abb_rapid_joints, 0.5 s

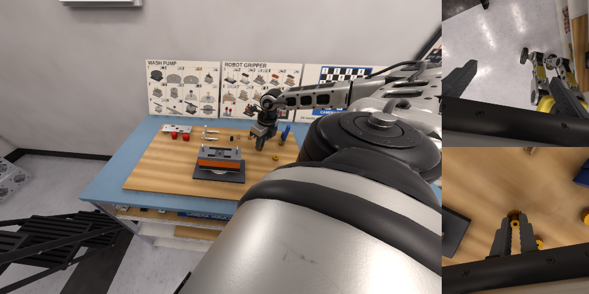R joints 85 107 -108 109 -96 68 14, 249 -518 59, 0 0 -100, -19 -98 0, 13. L joints 14 120 13 114 129 -101 27, 288 364 388, 0 0 -100, 0 -100 0, 110. Torso joints 442. Base. Head -51 45. Camera 92 -63 498, 45 -55 -70, -77 -63 0
T_ROB_R: MoveAbsJ [85.2,107.1,-107.7,109.3,-96.4,68.4,14.3], vmax, fine, tool0;
T_ROB_R: g_MoveTo 13.0;
T_ROB_L: MoveAbsJ [14.3,119.7,12.7,113.5,128.5,-101.4,27.2], vmax, fine, tool0;
T_ROB_L: g_MoveTo 110.0;
Set_torso [441.8];
Set_base [0.0,0.0,0.0];
Set_head [-50.7,44.8];

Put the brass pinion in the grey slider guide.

T_ROB_R: MoveAbsJ [90.5,103.8,-95.4,123.0,-92.7,85.8,10.2], vmax, fine, tool0;
T_ROB_R: g_MoveTo 0.4;
T_ROB_L: MoveAbsJ [14.4,119.4,12.4,113.9,128.2,-101.2,27.3], vmax, fine, tool0;
Set_torso [444.0];
